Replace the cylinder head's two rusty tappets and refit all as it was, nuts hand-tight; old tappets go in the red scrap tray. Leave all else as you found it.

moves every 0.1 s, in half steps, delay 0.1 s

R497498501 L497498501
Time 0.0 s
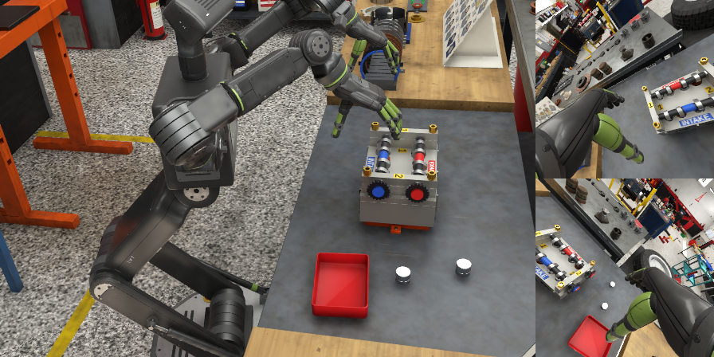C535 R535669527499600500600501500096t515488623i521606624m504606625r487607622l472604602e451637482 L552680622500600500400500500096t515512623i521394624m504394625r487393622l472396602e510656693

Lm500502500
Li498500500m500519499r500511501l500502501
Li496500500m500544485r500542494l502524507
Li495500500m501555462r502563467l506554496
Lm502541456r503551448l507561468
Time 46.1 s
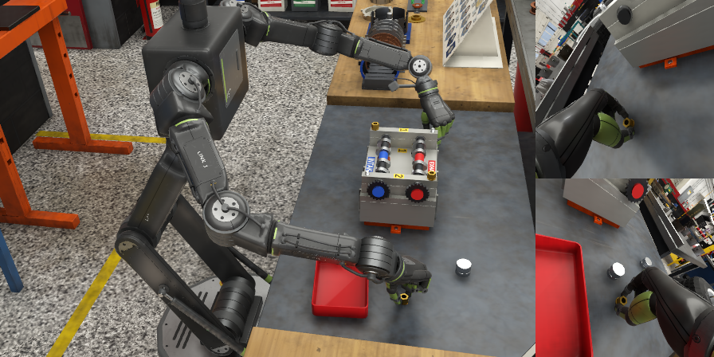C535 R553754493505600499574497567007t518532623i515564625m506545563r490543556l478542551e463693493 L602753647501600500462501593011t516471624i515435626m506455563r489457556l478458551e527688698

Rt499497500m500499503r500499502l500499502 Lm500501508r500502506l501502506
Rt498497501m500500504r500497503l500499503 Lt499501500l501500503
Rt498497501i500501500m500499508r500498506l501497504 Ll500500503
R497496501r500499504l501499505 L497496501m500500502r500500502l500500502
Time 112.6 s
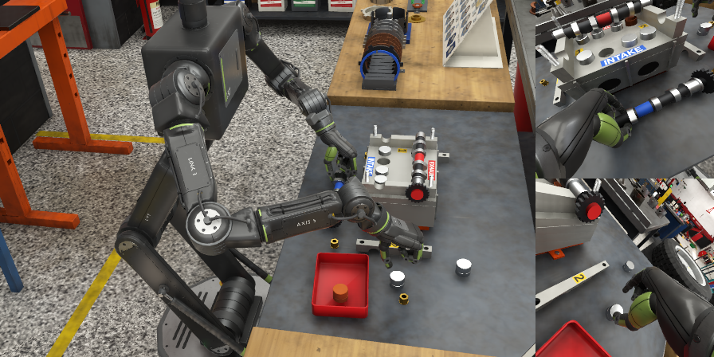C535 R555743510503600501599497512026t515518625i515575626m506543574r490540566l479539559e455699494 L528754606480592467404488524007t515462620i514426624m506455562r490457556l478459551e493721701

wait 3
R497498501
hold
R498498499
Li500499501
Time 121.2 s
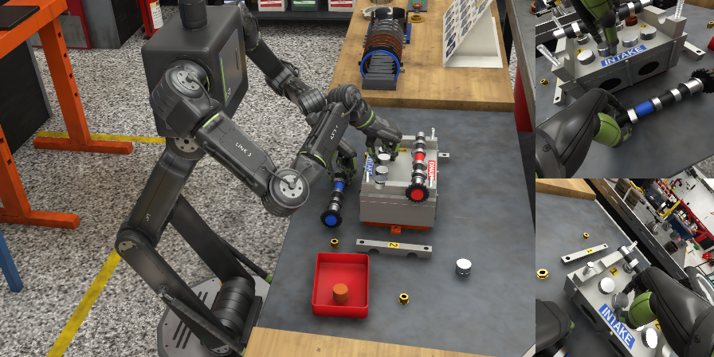C535 R557729594501600503599498512018t515525624i515570626m506545563r490543556l478542551e492705528 L528753606480592467404488524007t515462620i514425624m506455562r490457556l478459551e493721701

hold
hold
R496480499t500496501 L497498501
R491460496502502501500t500499501i501498500m500498512r500497510l501497509 L497492501t500513504i501502501m500501512r500503510l501502508
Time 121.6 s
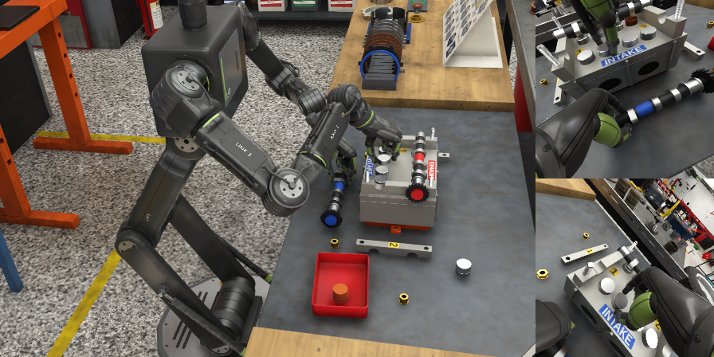C535 R557728594501600503599499512023t515521624i514572626m506545563r490543556l478542551e492705528 L528753606480592467404488524007t515462620i514425624m506455562r490457556l478459551e493721701

R471446491505506504500t501511499i502488498m500498510r500497509l501497508 L498484499t500515504i501503501
R445450483508510507500t502523494i503478494m500499505r500499504l501499504e495490479 L498476499t500512503i501504501
R415472471514518514500t500501500i500501500m500500502r500500502l500500502e474508466 L496472499i500504500m500500502r500500502
R395500461520526521500m500500502r500500502 L496472499501500503500m500500501l500500501
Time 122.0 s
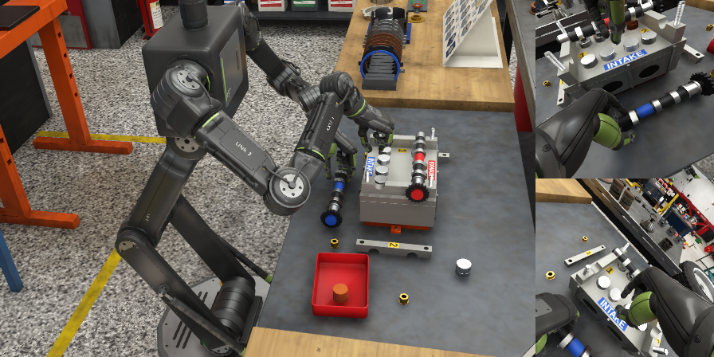C535 R546719590496600509600504504000t516535622i517557622m506543571r490540564l479539558e491704524 L528749606480592467404487524019t515476624i515427626m506457574r490460566l479461559e494720701

R395536461522532526500i498513503r500500502 L499476497503500510500i500504500
R408562466523532528500r500500501 L503478497502500516500
R433584474519526522500 L505486498504500517500i500501500
R459592484513520516500 L507488498504500512500
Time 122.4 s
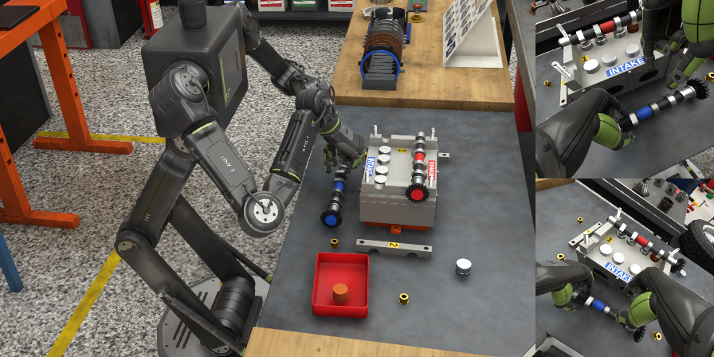C535 R527731584483595527596522485018t515524624i515570625m507543574r490540566l479539559e474714517 L529745606471590469405478524018t515476624i515431626m507457574r490460566l479461560e499719698

R479576494509512510500 L506490500503500510500i500499500
R490550498504506506500 L504492500
R496526499 L502496501501500503500
L500498500
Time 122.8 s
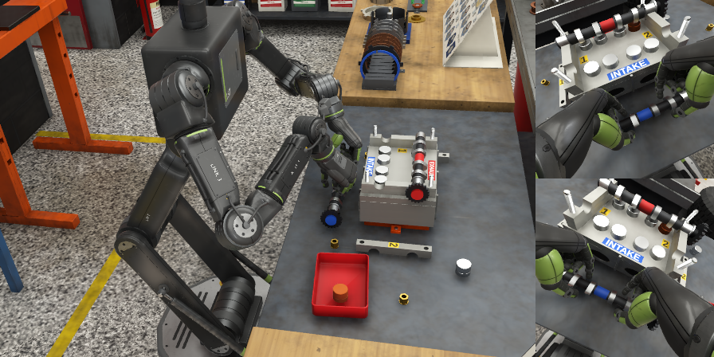C535 R524743583479592532594528480018t515523624i515570625m507543574r490540566l479539559e465718516 L530744606467589470407473523018t515476624i515430626m507457574r490460566l479461560e501719697

hold
hold
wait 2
R499498504 L499500502
hold
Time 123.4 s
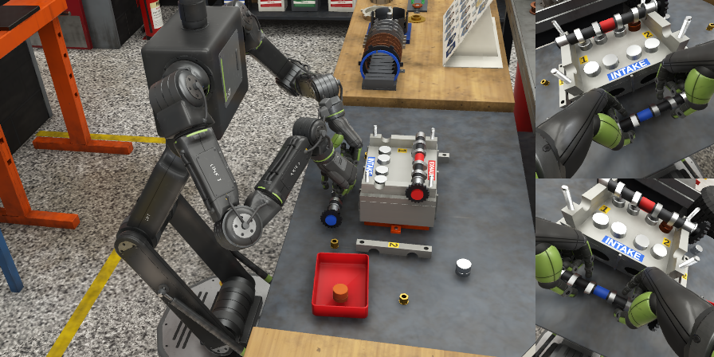C535 R524743583479593532594528480018t515523624i515570625m507543574r490540566l479539559e465718516 L530744606467589470407473523018t515476624i515430626m507457574r490460566l479461560e501719697

R499498502 L499500502
hold
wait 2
R498516499502502501500 L500516500
R500534500 L504532501
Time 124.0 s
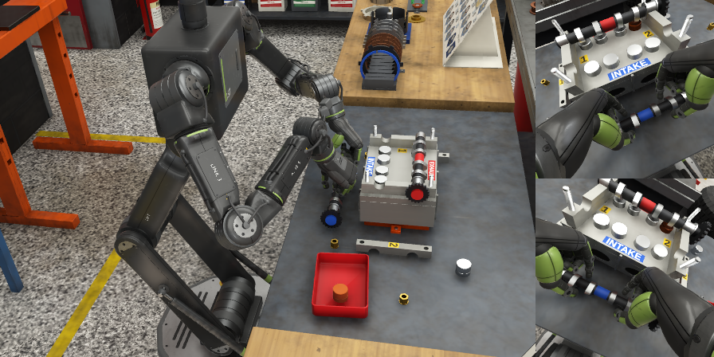C535 R524744583480593532594528480018t515523624i515570625m507543574r490540566l479539559e465719516 L530745606467589470407473523018t515476624i515430626m507457574r490460566l479461560e501719697

R498538499 L502536501
R498530499t500507500i500494500 L500528500t500494500i500507500
R498520499t500506499i501493499 L497520501t501494499i501506499
R498512499t502525492i504477492m500500498r500500498l500500498 L497512501t503475493i504525492m500500498r500499498l500500498
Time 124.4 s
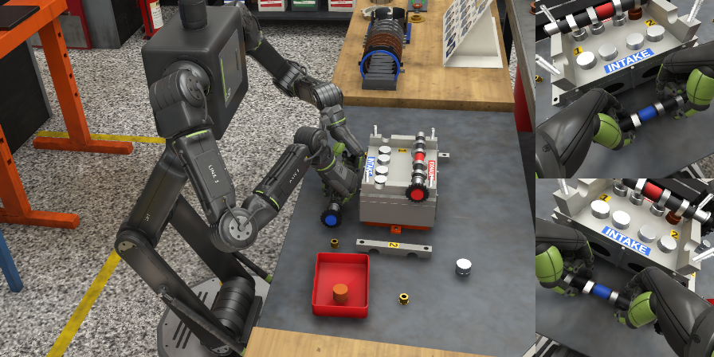C535 R524751583479592533594529479014t515527625i515567625m507543574r490540566l479539559e462720516 L531752606466589470407473523014t515474624i515433626m507457574r490460566l479461560e498720698

R498506499t500504500i500496500m500500501r500500501l501500500 L500506500t500496500i500505500m499500500r500499500l500501500
Rt500502500i500498500r500500501 L498500499t500498499i500503499
Rt502524491i503477491m500500499r500500499l500500499 Lt502475490i503524490m500500498r500500499l500500499
Rt506543475i509459474m500500497r500500497l500500497 Lt506456474i509541473m500500497r500500497l501500497
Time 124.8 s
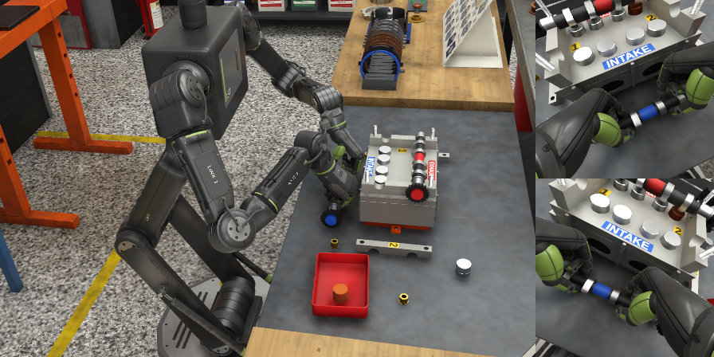C535 R524753583479592533594528479006t516532624i516562625m507543574r490540566l479539559e461720516 L531753606467589470407473523007t515469624i516438625m506457574r490459565l479462559e498720698

R500492500501500498500t508549466i511454465 L500494500t508450467i511547465
R500470500t508547467i511456466m500500497r500500497l501501497 L499472502499502497500t508452467m500500497r500500497l501499497
R499442502500500496500t508547467i512454465m500500497r500500497e520486493 L497444501500500496500t507455469i512548463m500500497r500500497
R502410501499502491500t507545469m500500498l501501498e533478492 L500416500499500491500t507457471i512551462m500500497l501499498
